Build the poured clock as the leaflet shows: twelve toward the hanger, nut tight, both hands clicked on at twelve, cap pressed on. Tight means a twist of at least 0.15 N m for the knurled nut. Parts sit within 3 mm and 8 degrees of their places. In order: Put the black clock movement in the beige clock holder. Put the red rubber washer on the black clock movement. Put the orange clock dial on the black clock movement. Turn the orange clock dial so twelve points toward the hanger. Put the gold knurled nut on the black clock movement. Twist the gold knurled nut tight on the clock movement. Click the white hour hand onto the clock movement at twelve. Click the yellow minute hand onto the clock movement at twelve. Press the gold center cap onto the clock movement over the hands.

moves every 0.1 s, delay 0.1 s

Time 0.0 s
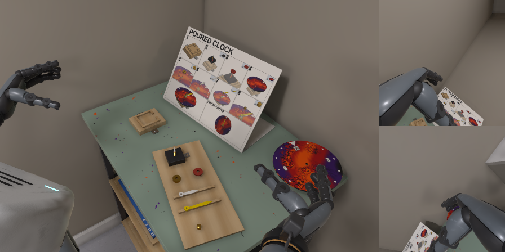C543 R544608338486503599595528512096t517487622i529606624m506607625r482607621e541666229 L417606404595515527522529407096t517513622i529394624m506393625r482393621e382657292

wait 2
Lr501511502
Lr504542495
Lr505563468
Lr504552450
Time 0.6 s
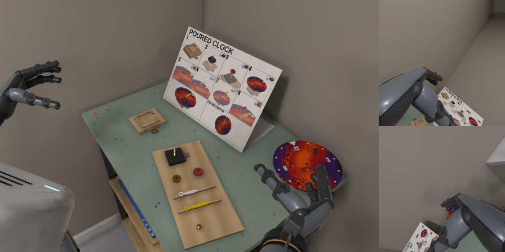C543 R544608338486503599595528513096t517487622i529606624m506607625r482607621e541666229 L417606404595515527522529407096t517513622i529394624m506393625r483409623e382657292

Lr501525456
Lr500505478
Lr500501493
Lr500499495
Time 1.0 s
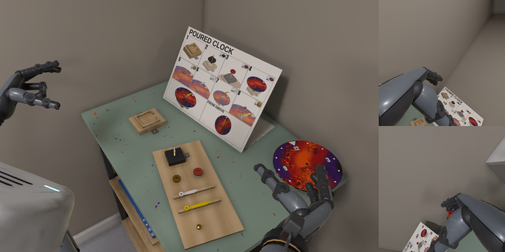C543 R544608338486503599595528513096t517487622i529606624m506607625r482607621e541666229 L417606404595515527522529407096t517513622i529394624m506393625r487461571e382657292

R509499504499501499500 L507506502501503504500t500494502i499506501m500506500
R524498510496502498500 L517515505504507510500t500489502i499511501m500512500
R537497516495504497500e518487513 L527524508506511515500t500488502i499507501m500512500
R546497520494505496500e521484515 L534529510506513519500t500494500i500505500m500505500
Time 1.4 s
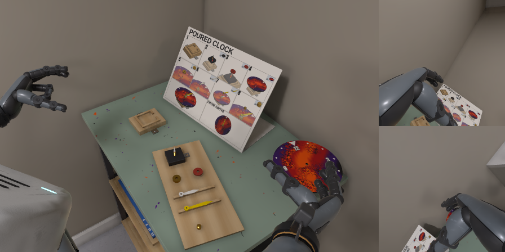C543 R551607341488507599596527510096t517487622i529606624m506607625r482607621e543665231 L421611405595523521512534407086t517505624i528403625m506402625r487460567e382657294

R548497521494507497500e520483517 L537531510507514521500t500498500i500504500m500503500
R547496520496508497500e517484518 L536532509508514522500t500501500i500501500m500501500
R543496518497508497500e513486517 L536532508508514521500t500492501i500503501m500506500r500500498
R537497515498508498500e509489515 L537532509507515521500t500499500i500501500m500501500r500500499
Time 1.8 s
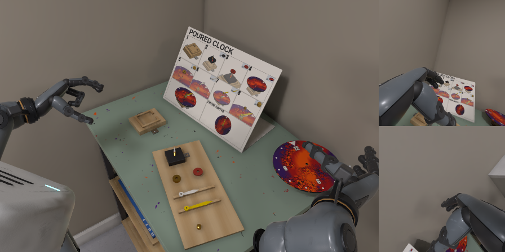C543 R571606350498514599597522498096t517487622i529606623m506607625r482607621e551658238 L437626409586550506481543412079t517502624i528406625m506406625r487460567e378656305

R525498510499506499500e505492511 L537533509507515522500t500496500i500503500m500502500
R510500505e502497505 L537533509508514522500t500489500i500507500m500506500r500500498
L538532507508514521500t500501500i500499500m500501500r500500501
R500500499 L538532507508514521500t500504499m500497500
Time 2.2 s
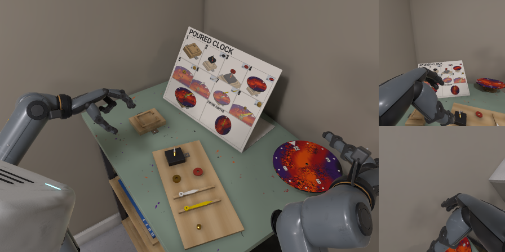C543 R580606354505516599597521492096t517487622i529606623m506607625r482607621e554655243 L452641413566575495449540424065t517493625i527411625m506411625r487460565e375651320

L538532508508514521500m500495500
L539533508508514521500
L539533508508514521500
L538533507508514521500e514477547
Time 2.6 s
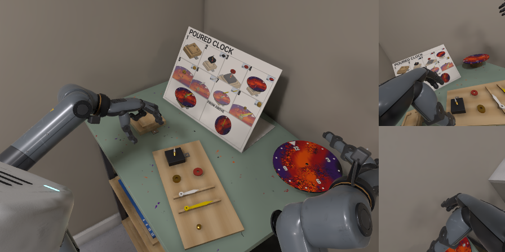C543 R580606354505515599597521492096t517487622i529606623m506607625r482607621e554655243 L468656417538592492423527442075t517499623i528407625m506407625r487460567e375644338

L536531506507513520500
L533528505507512517500
L528523505506510514500
L522518504505508512500
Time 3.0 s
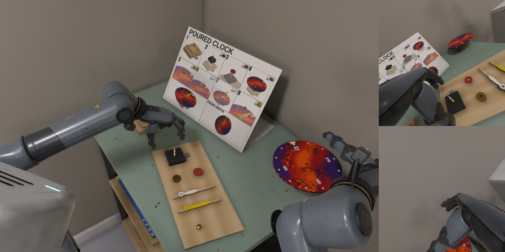C543 R580606354505516599597521492096t517487622i529606623m506607625r482607621e554655243 L481670420509600497409507460076t517499623i528407625m506407625r487460567e383635357

L514511502503505507500
L506504500
hold
hold
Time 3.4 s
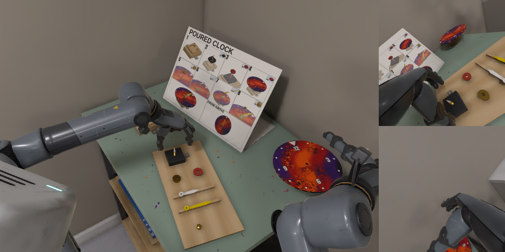C543 R580606354505515599597521492096t517487622i529606623m506607625r482607621e554655243 L486674421500600500406500466076t517499623i528407625m506407625r487460567e389633364

L500500500500500500500
R500500500
hold
hold
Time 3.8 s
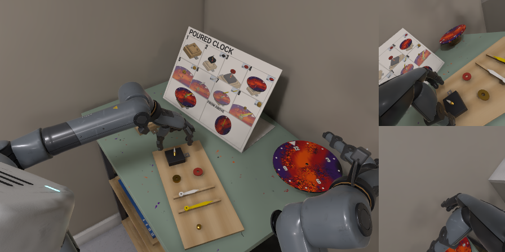C543 R580606354505516599597521492096t517487622i529606623m506607625r482607621e554655243 L486674421500600500406500466076t517499623i528407625m506407625r487460567e389633364

L500501499
L499511500
L498522500500501500500
L498525500
L499521500
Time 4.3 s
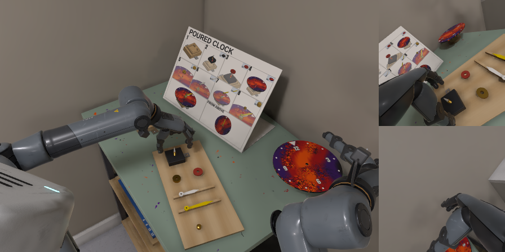C543 R579606354505515599597521492096t517487622i529606623m506607625r482607621e554655243 L486679421500600500406500466076t517499623i528407625m506407625r487460567e389635363

L500516499
L500511499
L500506500
L500502500
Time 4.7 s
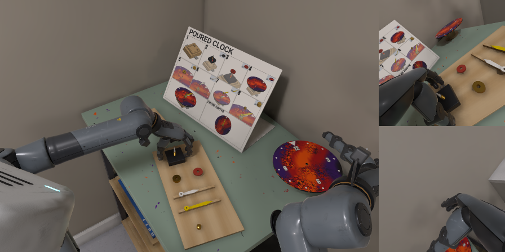C543 R579606354505515599597521492096t517487622i529606623m506607625r482607621e554655243 L485686421500600500406500467076t517499623i528407625m506407625r487460567e390637362

hold
hold
Lt500494500i500503500m500505500
hold
Lt500494500i500503500m500505500
